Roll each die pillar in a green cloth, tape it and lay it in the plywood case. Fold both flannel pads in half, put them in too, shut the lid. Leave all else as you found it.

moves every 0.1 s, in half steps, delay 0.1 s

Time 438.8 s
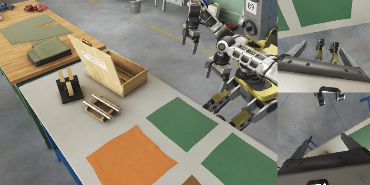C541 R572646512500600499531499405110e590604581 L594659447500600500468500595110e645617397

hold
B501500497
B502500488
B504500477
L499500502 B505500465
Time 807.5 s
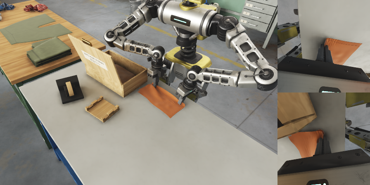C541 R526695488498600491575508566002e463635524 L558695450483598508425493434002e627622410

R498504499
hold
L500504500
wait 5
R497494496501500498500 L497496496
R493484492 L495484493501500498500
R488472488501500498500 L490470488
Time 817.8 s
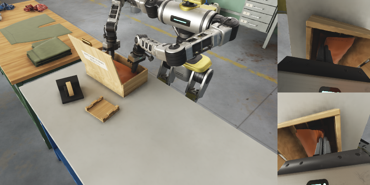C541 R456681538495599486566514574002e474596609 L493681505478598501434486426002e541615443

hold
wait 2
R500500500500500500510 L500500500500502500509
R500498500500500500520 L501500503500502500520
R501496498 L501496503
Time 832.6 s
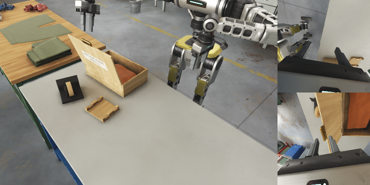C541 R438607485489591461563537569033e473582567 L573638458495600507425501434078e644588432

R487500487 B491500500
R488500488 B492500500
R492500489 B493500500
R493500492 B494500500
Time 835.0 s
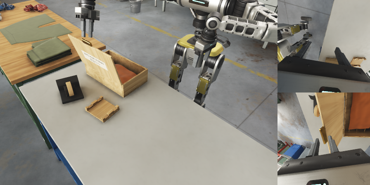C541 R437613482489591460562537569030e479583563 L577638462495600507425501434078e648588436

R496510498
R496510498
R497510496
R497510496498500499496
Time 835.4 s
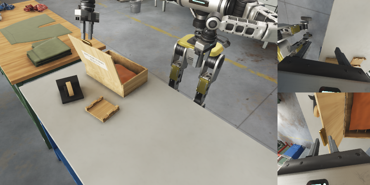C541 R436615482489591460562537569030e479584562 L577638463495600507425501434078e648588436

R497510496
R496512498500500500500
R497510496500500500497
R497510496
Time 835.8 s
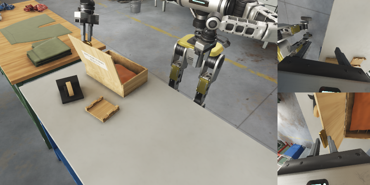C541 R436618481490591460562537569023e479586562 L577638463495600507425501434078e648588436

R497510496
R497508496
R499506497
hold
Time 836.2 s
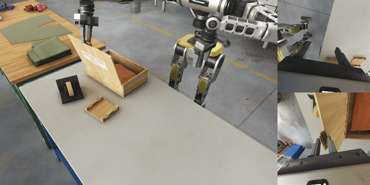C541 R435619480490591460562537569023e480586561 L577638463495600507425501434078e648588436

R500504500500500500497
hold
hold
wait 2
R498502499499500502507
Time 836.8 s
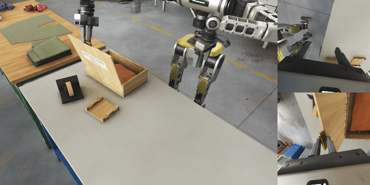C541 R435620480490591460562537569021e480587561 L577638463494600507425501434078e648588436

R501500503
R504502504
R506502505
R505500507
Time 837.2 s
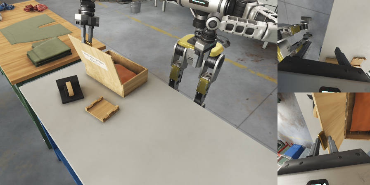C541 R436620481489591460562538569028e479587562 L577638462495600507425501434078e648588436

R507498508
R509498509
R509498509
R506498510
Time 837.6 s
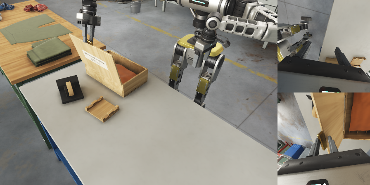C541 R437620483489591460562538568028e478588565 L577638462495600507425501434078e648588436

R507498508499500502500
R507498508
R507498508
R507498508
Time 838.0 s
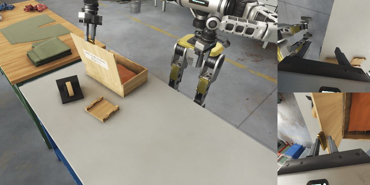C541 R439619484488590459562539568028e478588568 L577638462495600507425501434078e648588436

R509498509
R509498509
R507498508498500499500
R507498508
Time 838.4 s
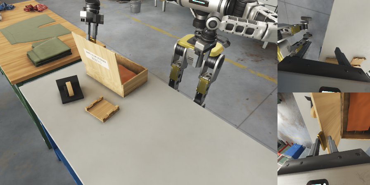C541 R441619486488590459562539568028e477589571 L577638463495600507425501434078e648588436

R507498508499500502500
R507498508
hold
hold
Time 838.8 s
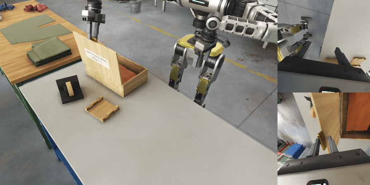C541 R442618488487590458562540568028e477589574 L577638463495600507425501434078e648588436

hold
R505498507
R513498515
R520498523497500501500
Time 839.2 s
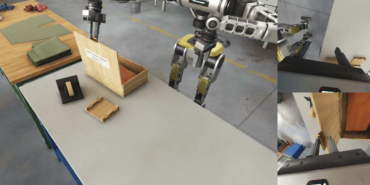C541 R443618489487590458562540568028e477589575 L577638462495600507425501434078e648588436

R523498525496500503500e498498546
R526500529496500504500
R531502533496498504500
R533506537495498502500
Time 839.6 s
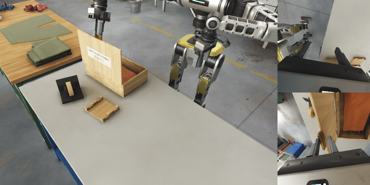C541 R448618495485588456560544567028e476589584 L577638462495600507425501434078e648588436

R534508539494500504500
R534510539496500504500
R536512540496500504500
R535516537496500504500
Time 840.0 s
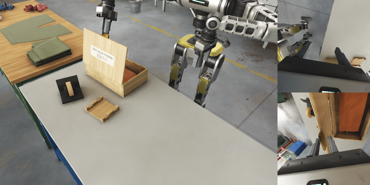C541 R456620503482586452559548565028e477591596 L577638463495600507425501434078e648588436

R532518538496500504500
R533520537494500504500
R531524536494500504500
R531526536493500505500
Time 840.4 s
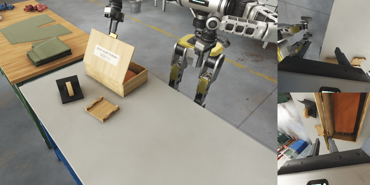C541 R463624511479583449557553563028e480592608 L577638462495600507425501434078e648588436

R531530533495500506500
R529532532496500504500
R527534531494500504500
R524534528494500504500
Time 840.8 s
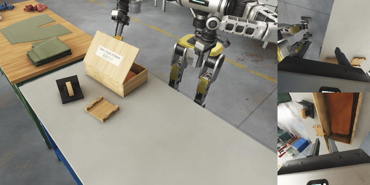C541 R470630518475580445555558560028e485591619 L577638462495600507425501434078e648588436

R522532524496498504500
R519530520496498504500
R516528517496500504500
R513522513
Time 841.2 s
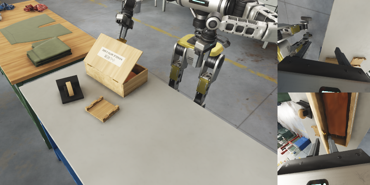C541 R474637523473577442552562558028e490589627 L577638462495600507425501434078e648588436

R509516509497500501500
hold
hold
hold
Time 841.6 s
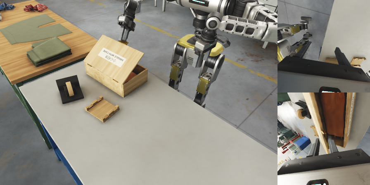C541 R476640525472576441552564557028e491588629 L577638463495600507425501434078e648588436

R503506504499500502500
R505514507
R508520511497500501500
R510524512496500503500
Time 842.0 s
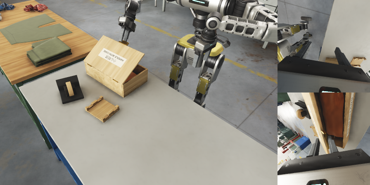C541 R477642526472575440551565557028e492588630 L577638463495600507425501434078e648588436

R512530512496500504500
R512530512496500504500
R510532512496500503500
R511532510496500503500
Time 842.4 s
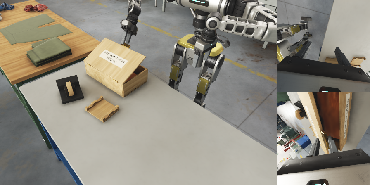C541 R479648529470572438549568555028e493587631 L577638463495600507425501434078e648588436

R509532509496500504500
R509534509
R507532508496500503500
R506530505496500504500
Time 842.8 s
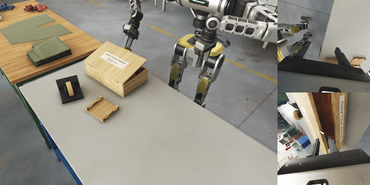C541 R481655531468570436548570553028e494588632 L577638463495600507425501434078e648588436

R504528504
R503526504496500503500
R503524504
R503522504498500504500
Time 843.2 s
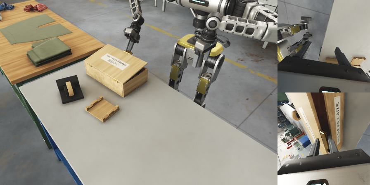C541 R482662532466567434546573551028e493590631 L577638462495600507425501434078e648588436

R501518503
R501516503499500502500
R501512503497500501500
R500510500
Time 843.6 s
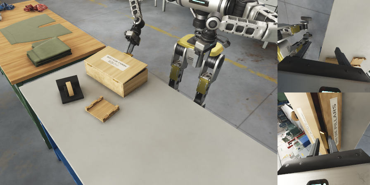C541 R482666532465566433545574550028e492592630 L577638462495600507425501434078e648588436

hold
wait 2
R500500500
R500504500499500502500
R500508500
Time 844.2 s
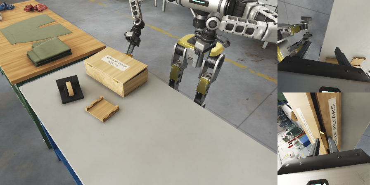C541 R482667532465565433545575549028e492592629 L577638463495600507425501434078e648588436

R500508500
R500508500499500502500
R500508500
R500508500
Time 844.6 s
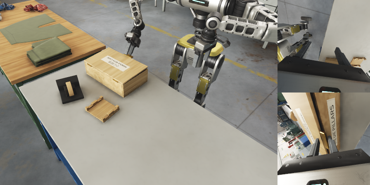C541 R482668532465565432544575549028e492593629 L577638463495600507425501434078e648588436

R500506500
R500506500497500501500
R500506500
R500508500
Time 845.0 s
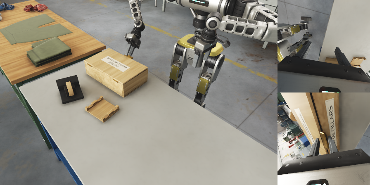C541 R482670532464564432544576548028e491594628 L577638463495600507425501434078e648588436

R500506500
R500506500
R500508500499500502500
R500508500
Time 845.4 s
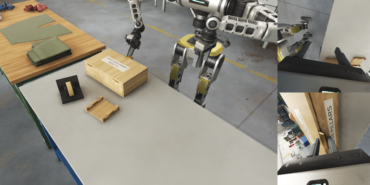C541 R482671532464563432543576548028e491595628 L577638462495600507425501434078e648588436

R500506500
R500508500
R500510500
R502512501
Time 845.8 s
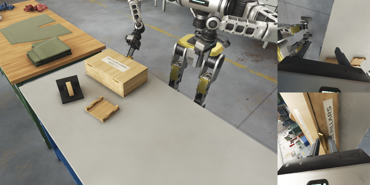C541 R482672532463562431542577547029e491596627 L577638463494600507425501434078e648588436

R502514501
R500500500500500500500
R502500501502500496500
R500502500
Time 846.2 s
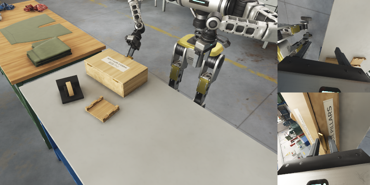C541 R482672532463561430541578546028e491596627 L577638463494600507425501434078e648588436

hold
hold
hold
R501502503500500500503
R501502503503500499500
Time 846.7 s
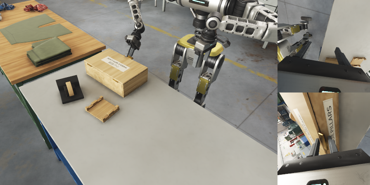C541 R482672532463562431543577547028e491596627 L577638463495600507425501434078e648588436

R501502503503500499507
R502498501
R504496502500500500507
R504494504
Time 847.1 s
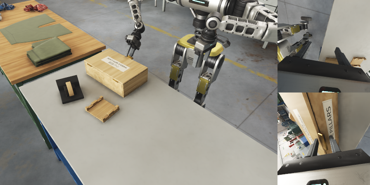C541 R482672533464563431543577548037e491595628 L577638462495600507425501434078e648588436

R505494509500500500508
R505492516
R508488524500500500508
R506486532
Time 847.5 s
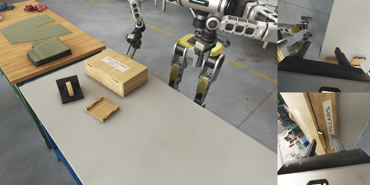C541 R483671535463563432543577548052e492593629 L577638462495600507425501434078e648588436

R504486538500500500514
R497486541502500496500
R494486544506500492514
R486484551510500489500
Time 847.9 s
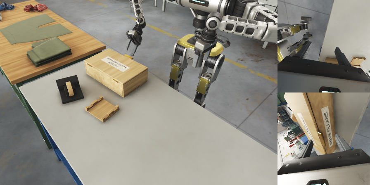C541 R484668542464564432544576548074e496586634 L577638462495600507425501434078e648588436

R481482557510498489515
R474480565510498489500
R470480570509498491507
R470482561508500493500
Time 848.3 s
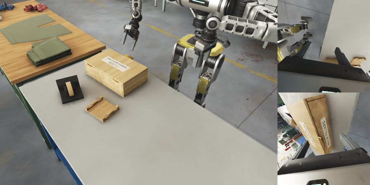C541 R480664555470571436549569554103e503573639 L577638463495600507425501434078e648588436

R476486548507500495500
R486492529504500496500
hold
hold
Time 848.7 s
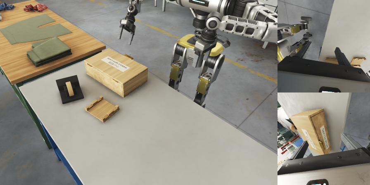C541 R476661565474576440552564557110e508564641 L577638462495600507425501434078e648588436

hold
hold
R500500500
hold
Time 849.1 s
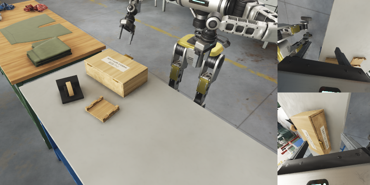C541 R475661565474576440552563557110e508564641 L577638462495600507425501434078e648588436

hold
hold
hold
hold
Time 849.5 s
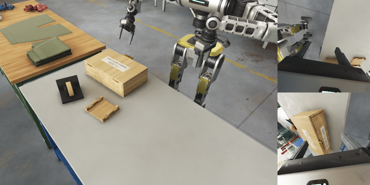C541 R475661565474576440552563557110e508564641 L577638462495600507425501434078e648588436

done
